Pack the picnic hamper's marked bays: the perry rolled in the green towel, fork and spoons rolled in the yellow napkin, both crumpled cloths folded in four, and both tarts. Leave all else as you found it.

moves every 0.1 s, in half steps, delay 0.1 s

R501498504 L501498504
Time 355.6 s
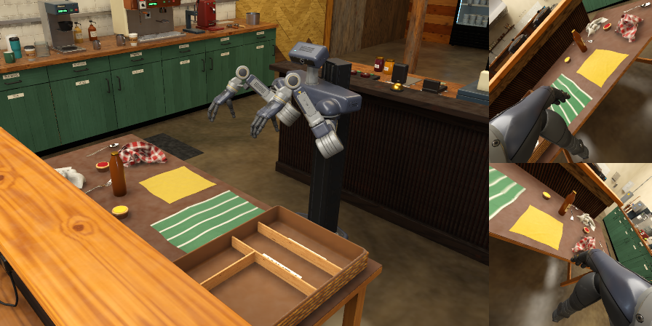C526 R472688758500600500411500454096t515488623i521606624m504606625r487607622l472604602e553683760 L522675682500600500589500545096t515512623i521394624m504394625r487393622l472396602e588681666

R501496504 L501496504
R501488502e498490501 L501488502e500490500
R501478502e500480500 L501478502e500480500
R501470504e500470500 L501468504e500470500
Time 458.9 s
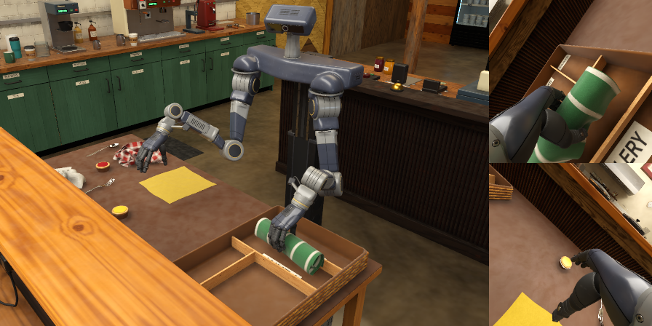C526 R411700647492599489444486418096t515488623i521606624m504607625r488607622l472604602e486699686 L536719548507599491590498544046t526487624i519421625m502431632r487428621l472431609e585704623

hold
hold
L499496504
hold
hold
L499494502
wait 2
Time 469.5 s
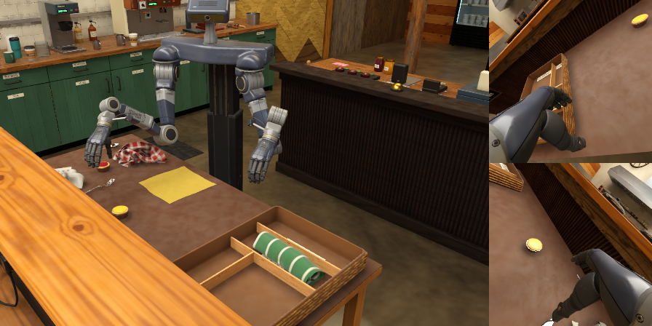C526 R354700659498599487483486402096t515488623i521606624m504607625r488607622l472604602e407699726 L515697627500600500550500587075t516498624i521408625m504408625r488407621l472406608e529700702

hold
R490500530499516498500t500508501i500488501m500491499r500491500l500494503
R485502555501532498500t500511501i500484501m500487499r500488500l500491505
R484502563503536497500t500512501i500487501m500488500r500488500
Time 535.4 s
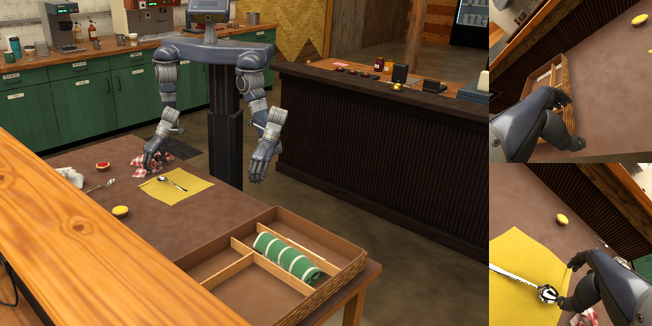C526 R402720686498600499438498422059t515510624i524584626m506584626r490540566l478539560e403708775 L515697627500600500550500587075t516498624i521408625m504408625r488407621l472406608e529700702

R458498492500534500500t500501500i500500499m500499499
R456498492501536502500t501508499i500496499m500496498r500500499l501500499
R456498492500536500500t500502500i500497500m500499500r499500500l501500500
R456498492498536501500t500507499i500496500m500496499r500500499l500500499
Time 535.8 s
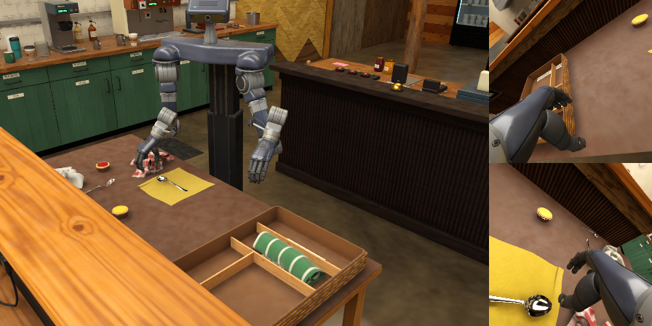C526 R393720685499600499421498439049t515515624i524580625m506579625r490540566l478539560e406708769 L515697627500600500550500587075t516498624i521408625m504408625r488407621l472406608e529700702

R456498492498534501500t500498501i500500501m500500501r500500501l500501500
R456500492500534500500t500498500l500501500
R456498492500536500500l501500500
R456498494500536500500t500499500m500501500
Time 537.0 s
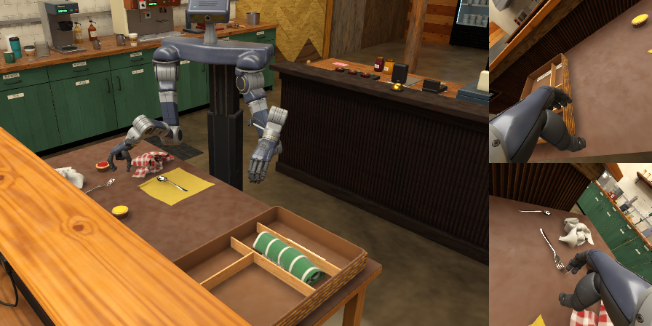C526 R364719678498600501401498517047t515516624i524578626m506578625r490540566l479539559e411705740 L515697627500600500550500587075t516498624i521408625m504408625r488407621l472406608e529700702

R456498492500534500500
R456498494500536500500
R456498492501536502500
R456500492500534500500
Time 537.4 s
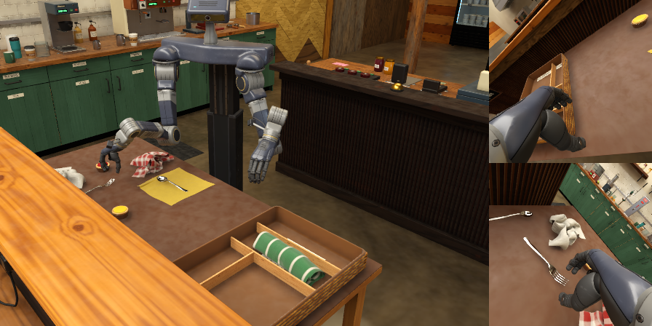C526 R353719676499600501411498546047t515516624i524578626m506578625r490540566l479539559e408699726 L515697627500600500550500587075t516498624i521408625m504408625r488407621l472406608e529700702

R456498494498534501500
R458498494498532501500
R474498497500520500500
R490498501
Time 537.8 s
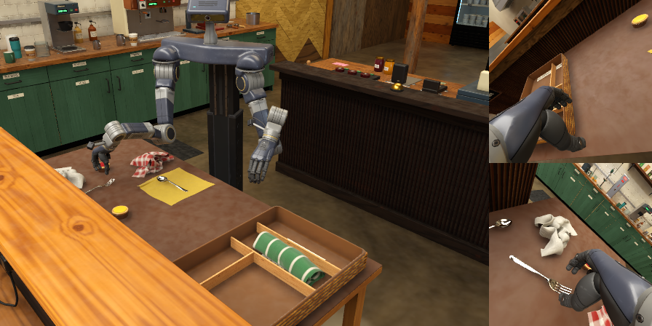C526 R345719674499600501424498565047t515516624i524578626m506578625r490540566l479539559e405694719 L515697627500600500550500587075t516498624i521408625m504408625r488407621l472406608e529700702

hold
hold
Rt500505500i497494500m498495500r500495502l501497502
Rt500509500i497490500m498491500r500500507l500500507
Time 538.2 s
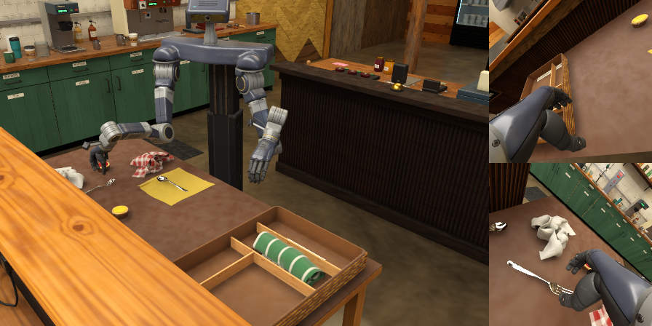C526 R343719674499600501426498567047t515516624i524578626m506578625r490540566l479539559e404693718 L515697627500600500550500587075t516498624i521408625m504408625r488407621l472406608e529700702

Rm498492500r499502510l499501508
Rr499503510l498502509
Rr499504510l498503508
Rr499505510l499504508
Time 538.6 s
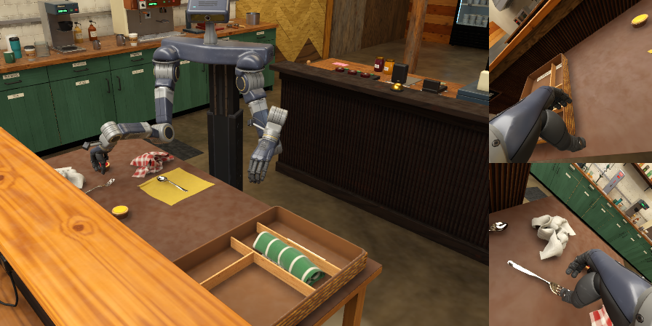C526 R343719674499600501426498567029t515524624i521569626m504569625r489540577l478539568e404693718 L515697627500600500550500587075t516498624i521408625m504408625r488407621l472406608e529700702

Rr499506510l499505508
Rr500507509l500506508
Rr500507509l500506508
Rr500506508l500505506
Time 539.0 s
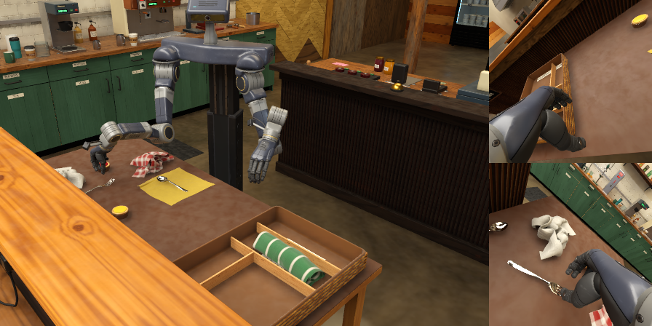C526 R343719674499600501426498567029t515525624i521568626m504569625r488548591l477546581e404693718 L515697627500600500550500587075t516498624i521408625m504408625r488407621l472406608e529700702

Rr500504507l500503505
Rr500502505l500502504
R498502501r500502505l501501504
R489512491497500503500r500502505l501502504
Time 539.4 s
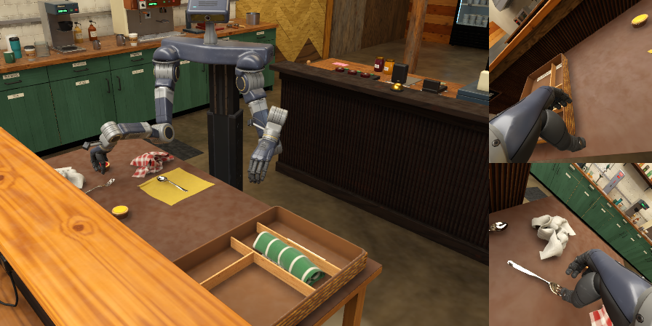C526 R343719674499600501426498567029t515525624i521568626m504569625r488553599l477550587e404693718 L515697627500600500550500587075t516498624i521408625m504408625r488407621l472406608e529700702

R477524480494498506500r500502505l500502504
R472528475492496509500r500502505l500502504
R472528475492496509500r500502505l500502504
R472528475492496509500r500503505l500502504
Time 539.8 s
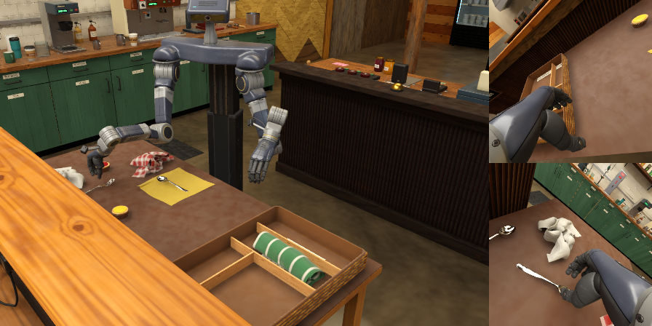C526 R339723669495600498425497566028t515525624i521568626m504569625r488555606l477552592e403693717 L515697627500600500550500587075t516498624i521408625m504408625r488407621l472406608e529700702

R474528477494496508500r500503505l500502504
R483528486495498506500r500504504l500503504
R495528497r499504504l500503503
R501528504r499504504l500504503
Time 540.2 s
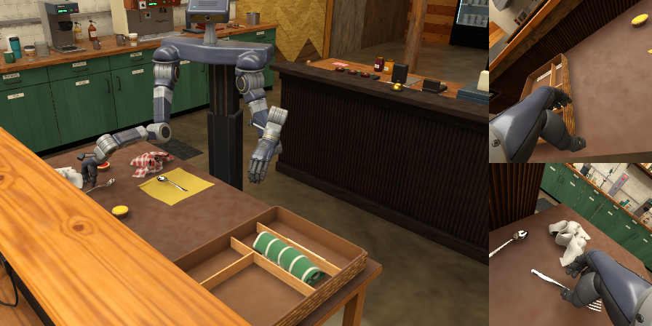C526 R334731664489599493424496564028t515525624i521568626m504569625r488560613l477556598e401692717 L515697627500600500550500587075t516498624i521408625m504408625r488407621l472406608e529700702

R501526504r500503504l500503503
R501520502r500504504l500503503
R501512502r500504503l500503503
R499508502r500505503l500504503
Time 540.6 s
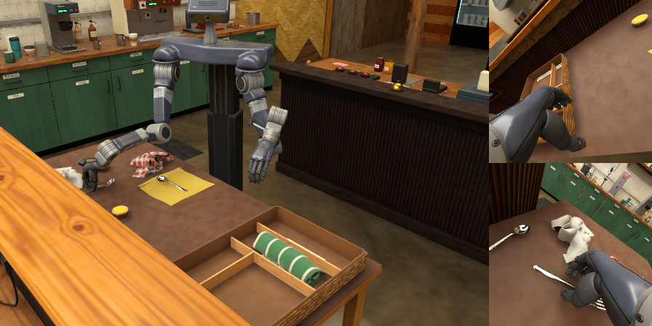C526 R334735664489599493424496564028t515525624i521568626m504569625r488564618l477560602e401693718 L515697627500600500550500587075t516498624i521408625m504408625r488407621l472406608e529700702

R499508502l500504503
Rl500504502
Rl500504502
Rm500499500l499504502
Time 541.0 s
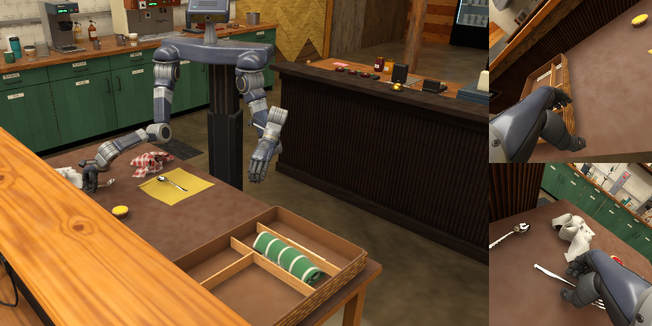C526 R334737664489599493424496564028t515525624i521568626m504569625r488569621l477567607e401693718 L515697627500600500550500587075t516498624i521408625m504408625r488407621l472406608e529700702

Rl499504502
Rl499504502
Rm501499500l500505501
R501500504m501500500l500505501
hold
R499500502m499501500l499504501
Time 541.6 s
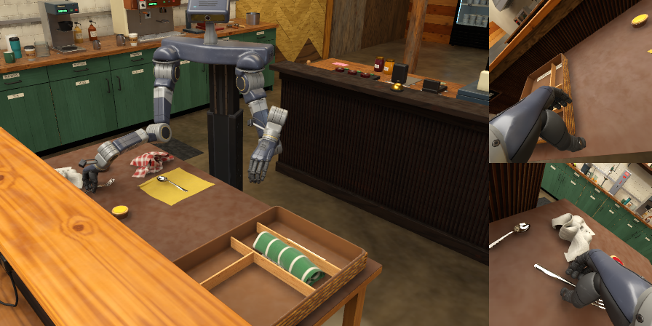C526 R334737664489599493424496564028t515525624i521568626m505568625r488569621l476574609e401693718 L515697627500600500550500587075t516498624i521408625m504408625r488407621l472406608e529700702

Rl499504501
Rl499505500
Rt499500500i500494499m500492500r500493500l498505499
Rt499504500i501492500m500489499r499488498
Rt499517500i501492500m500489499r500487498
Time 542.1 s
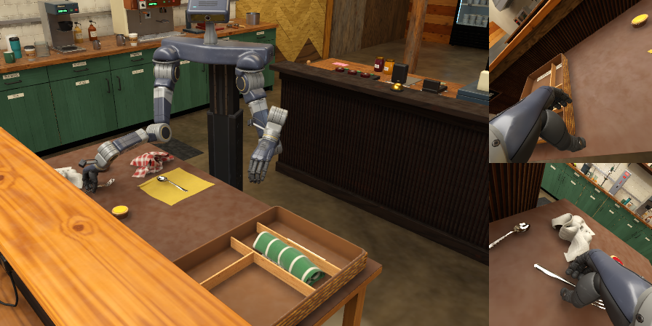C526 R334737664489599493424496564027t515525624i521567626m504567625r488568621l474580610e401693718 L515697627500600500550500587075t516498624i521408625m504408625r488407621l472406608e529700702

Rt498516499i500491499m500488497r501487497
Rt498512499i499491498m501489496r501489497
Rt499506499m501490496r501491496
Rt501506499i499491498m501488494r501492496
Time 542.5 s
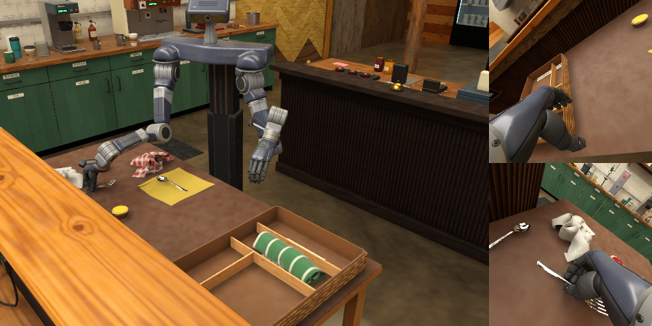C526 R334737664489599493424496564004t513536625i521556625m504554624r488552618l473583609e401693718 L515697627500600500550500587075t516498624i521408625m504408625r488407621l472406608e529700702

Rt502507499i499490497m501487493r501492496
Rt503508499i499489497m501487492
Ri500490496m502490493r500498499
Ri500495497m502495495r499503502
